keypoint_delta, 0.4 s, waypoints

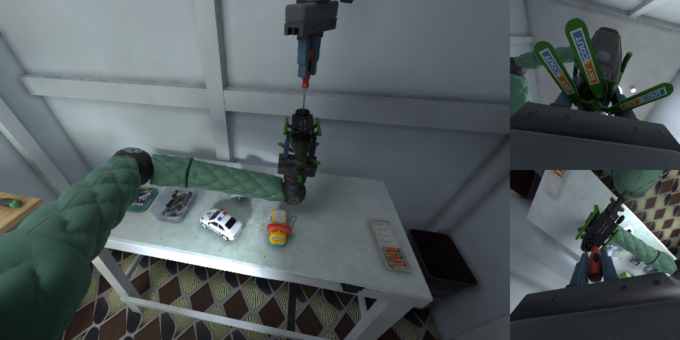R 120 125 510, 6 100 -2, -75 4 -66, 22. L 125 289 488, 0 -100 1, -99 1 15, 57. Base. Head 9 39. Camera 685, 0 64 77, 100 0 0

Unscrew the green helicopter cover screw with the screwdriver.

R501503502466501493532497507 L500497500509501498490501501 B500500500
